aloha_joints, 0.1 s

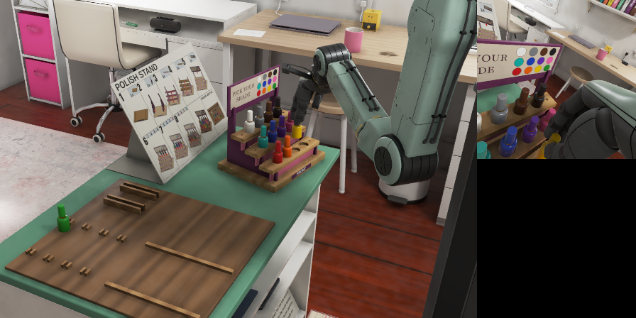R joints 75 -1 112 -8 -71 31, 218 -496 163, 21 -9 -97, -20 -98 5, 6, tips 19 43 148, 31 66 150, 8 68 150, -14 52 67. Torso joints 706. Base. Camera 480 900 803, -6 -87 -48, -100 6 2
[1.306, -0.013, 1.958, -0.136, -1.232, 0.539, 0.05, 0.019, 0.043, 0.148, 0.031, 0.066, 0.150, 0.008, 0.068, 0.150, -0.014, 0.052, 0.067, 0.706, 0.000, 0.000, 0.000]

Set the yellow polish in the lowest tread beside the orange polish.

[1.305, -0.025, 1.898, -0.148, -1.155, 0.555, 0.00, 0.021, 0.054, 0.145, 0.030, 0.061, 0.148, 0.008, 0.062, 0.148, -0.014, 0.052, 0.067, 0.706, 0.000, 0.000, -0.001]
